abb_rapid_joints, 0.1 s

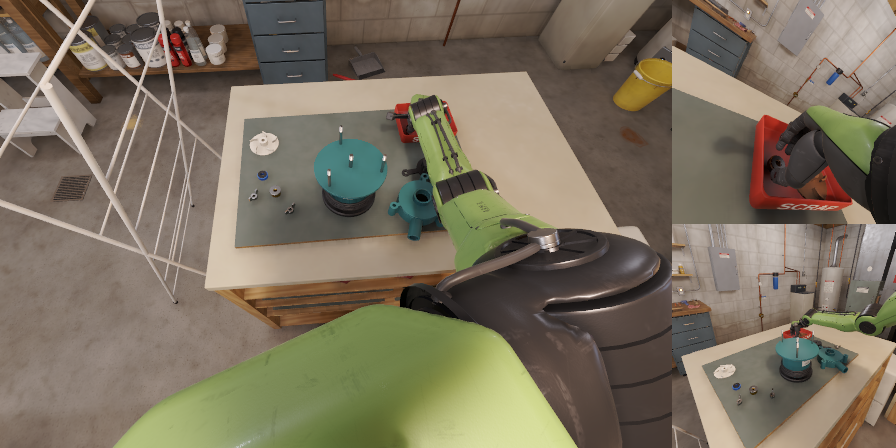R joints 33 29 46 -38 32, 639 -518 44, 18 -14 -97, 76 -61 23, 29, tips 15 23 125, 24 66 126, 6 68 126, -10 42 59. Torso joints 819. Base. Head -24 63. Camera 108 -26 694, 41 -18 -89, -40 -92 0
MoveAbsJ [33.0,28.9,46.5,-37.6,31.9], vmax, fine, tool0;
g_MoveTo 29.1;
Set_thumb [15.2,22.8,124.6];
Set_index [24.2,65.8,126.0];
Set_middle [5.7,68.0,125.9];
Set_ring [-9.9,42.0,58.7];
Set_torso [819.5];
Set_base [0.0,0.0,0.0];
Set_head [-23.7,63.1];

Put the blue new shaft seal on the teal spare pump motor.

MoveAbsJ [31.9,29.6,52.5,-43.1,33.2], vmax, fine, tool0;
g_MoveTo 50.2;
Set_thumb [15.3,13.5,124.5];
Set_index [24.2,79.8,126.0];
Set_middle [5.7,79.0,125.9];
Set_ring [-9.9,41.0,63.7];
Set_base [0.1,0.0,0.0];
